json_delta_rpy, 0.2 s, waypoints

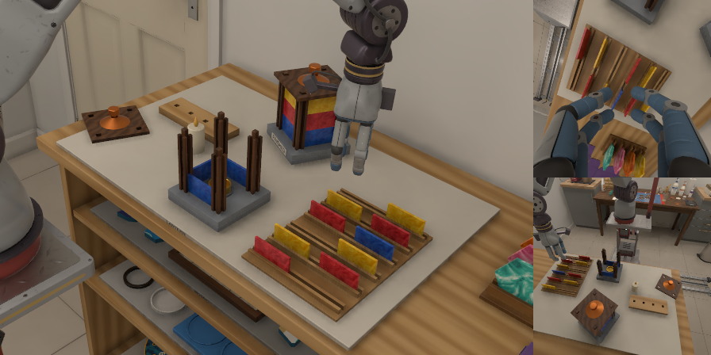R 724 -250 1052, -1 1 -100, 88 47 0, 25, tips 18 -20 147, 18 21 147, -18 20 146, -18 -20 147. Camera -44 -733 1624, 62 54 -57, 68 -73 5

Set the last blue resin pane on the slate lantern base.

{"arm": {"position": {"x": 7.9, "y": -34.2, "z": -24.9}, "rotation": {"roll": -0.6, "pitch": -0.2, "yaw": -9.3}, "thumb": {"thumb_x": 0.0, "thumb_y": 0.4, "thumb_z": 0.3}, "index": {"index_x": 0.0, "index_y": -0.4, "index_z": -0.2}, "middle": {"middle_x": 0.0, "middle_y": 0.0, "middle_z": 0.1}, "ring": {"ring_x": 0.0, "ring_y": 0.3, "ring_z": 0.1}}}
